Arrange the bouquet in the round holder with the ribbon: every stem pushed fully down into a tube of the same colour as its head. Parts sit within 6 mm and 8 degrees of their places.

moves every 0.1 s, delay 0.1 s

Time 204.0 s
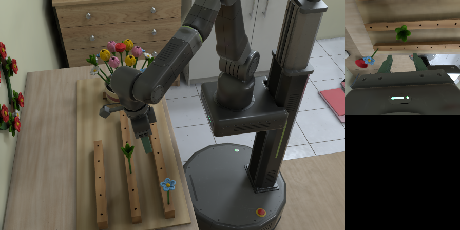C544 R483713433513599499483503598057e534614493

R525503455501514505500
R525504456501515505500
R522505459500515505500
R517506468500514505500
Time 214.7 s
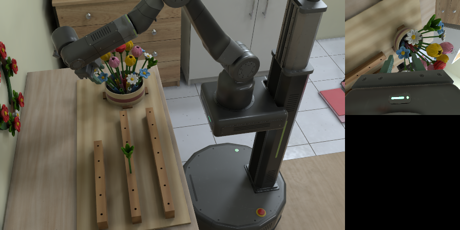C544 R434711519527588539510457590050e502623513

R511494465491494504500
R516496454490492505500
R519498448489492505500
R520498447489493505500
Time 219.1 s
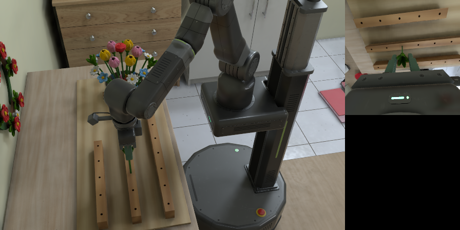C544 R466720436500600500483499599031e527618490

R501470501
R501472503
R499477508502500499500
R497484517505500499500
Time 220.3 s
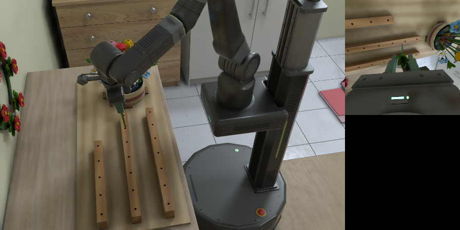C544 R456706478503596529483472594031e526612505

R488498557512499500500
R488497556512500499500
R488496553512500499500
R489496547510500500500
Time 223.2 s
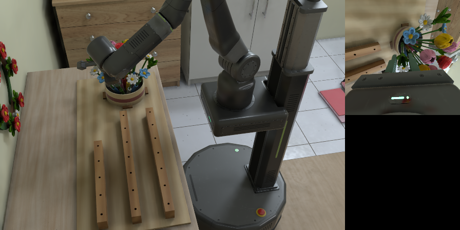C544 R449716518504586550482451585031e518613512

R501505504
hold
hold
R501500501
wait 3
R501499501
hold
hold
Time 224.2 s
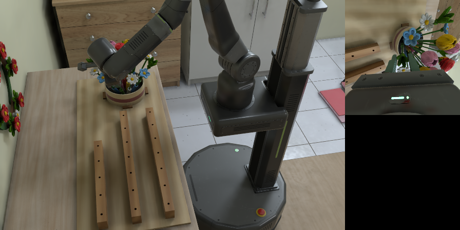C544 R449717519504586550482451585031e518614512

hold
R501500500500500500515
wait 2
R501499501
R501497500
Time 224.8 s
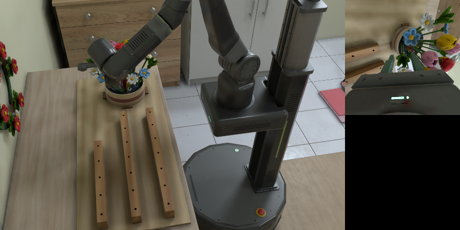C544 R449717519504586550481451585046e518614512

R501492497
R501485492500500500534
R500477487499500500500
R501471482497500500500
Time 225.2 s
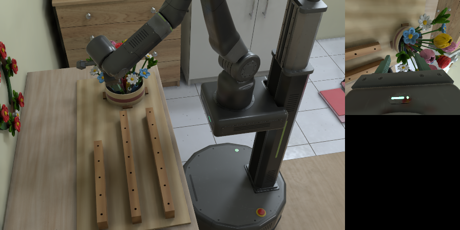C544 R449711515504587550481452586080e520613512

R505468475491500501500
R509468469486500501500
R514469465484500501500
R517471462483500501500
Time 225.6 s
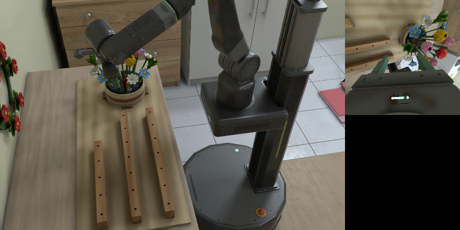C544 R452698502503594534482467593080e529608515

R519474461483500502500
R518477464483501502500
R515483470484501501500
R510488477487500501500
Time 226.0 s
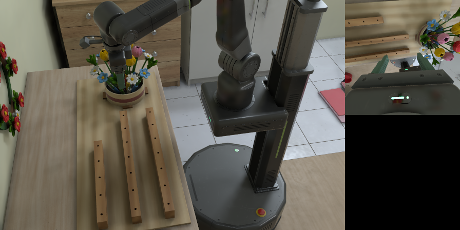C544 R459688487501599510483490598080e539605520

R507492484490500501500
R505493490493500500500
R502496495
hold
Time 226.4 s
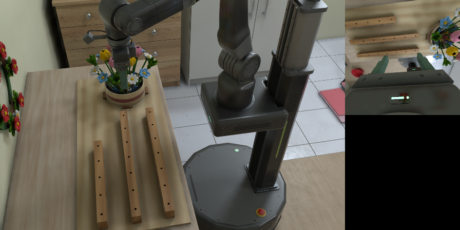C544 R461686482500600500483500599080e541604522

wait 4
R501500501
R501500502
hold
hold
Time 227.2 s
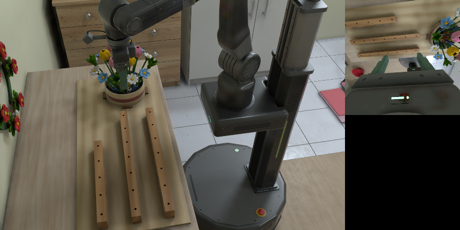C544 R461686482500600500483500599080e541604522

hold
hold
hold
hold
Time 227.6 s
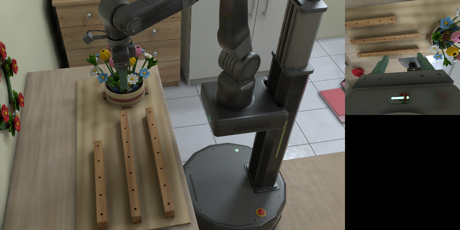C544 R461686482500600500483500599080e541604522

hold
hold
hold
hold
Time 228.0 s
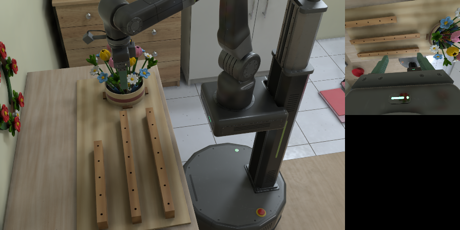C544 R461686482500600500483500599080e541604522

done
